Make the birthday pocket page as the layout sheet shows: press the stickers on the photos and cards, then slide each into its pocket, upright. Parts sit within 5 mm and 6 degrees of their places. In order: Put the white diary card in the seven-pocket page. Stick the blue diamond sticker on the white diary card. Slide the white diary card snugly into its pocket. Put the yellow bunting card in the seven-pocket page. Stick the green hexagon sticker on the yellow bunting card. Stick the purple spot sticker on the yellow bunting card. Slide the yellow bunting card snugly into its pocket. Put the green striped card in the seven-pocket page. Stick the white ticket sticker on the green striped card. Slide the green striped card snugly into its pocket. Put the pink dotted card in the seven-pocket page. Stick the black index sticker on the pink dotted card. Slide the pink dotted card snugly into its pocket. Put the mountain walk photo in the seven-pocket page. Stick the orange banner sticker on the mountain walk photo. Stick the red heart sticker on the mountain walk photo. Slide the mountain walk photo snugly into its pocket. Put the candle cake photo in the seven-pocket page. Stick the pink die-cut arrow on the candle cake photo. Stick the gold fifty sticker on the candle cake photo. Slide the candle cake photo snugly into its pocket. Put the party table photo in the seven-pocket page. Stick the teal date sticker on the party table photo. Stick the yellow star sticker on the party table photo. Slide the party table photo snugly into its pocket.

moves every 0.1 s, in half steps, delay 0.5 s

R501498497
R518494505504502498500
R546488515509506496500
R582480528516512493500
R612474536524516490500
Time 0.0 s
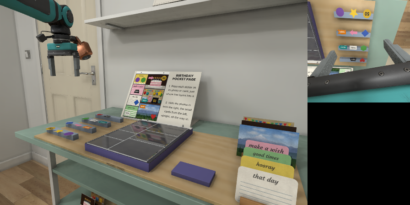C511 R406509448500600500403500524110

R633472545527520488500
R645468548531520486500
R651468550531522486500
R651466550533522486500
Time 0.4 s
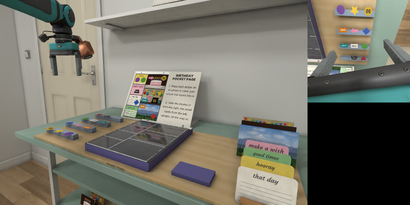C511 R410508450501600502403500525110

R648466549531520486500
R643466547531520486500
R625470541527518488500
R601476532522514490500
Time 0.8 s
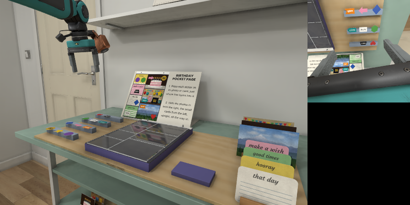C511 R429504457507599516406501535110

R568482521516510491500
hold
R515494504
R504496500
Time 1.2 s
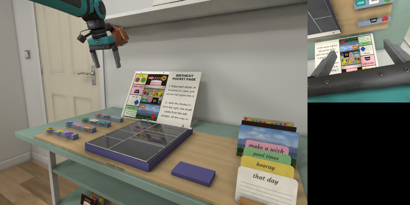C511 R451500465516594530411500545110

hold
hold
hold
hold
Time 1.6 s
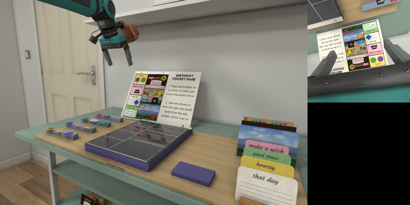C511 R462497468521591536413500550110

hold
R498494496
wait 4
R513508475500508496460
R532520449500518491460
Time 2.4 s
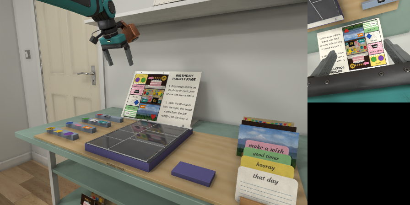C511 R463497469522591537413500550110

R553534416500530485460
R569542393498538481460
R579548381499542477460
R581550375498544475476
R582550373498544475500
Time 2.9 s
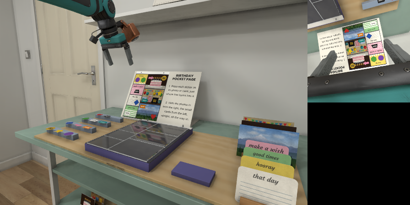C511 R463497468522590536414501551109

R583552370498546475500
R583552370498546475500
R582550368497546473500
R580550369497546473500
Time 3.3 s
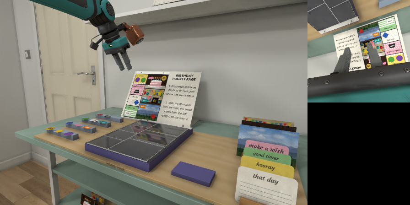C511 R472503454535588531424507565029

R579550367497546473500
R579550367498546475500
R579550367498546475500
R579550367498546475500
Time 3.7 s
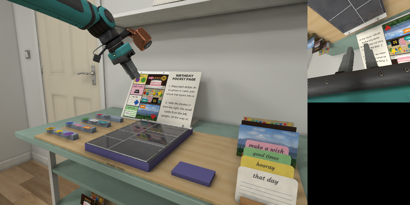C511 R485511435552583520443516580024

R578550368495546474500
R577550366495548474500
R577550366495548474500
R577550366497548473500
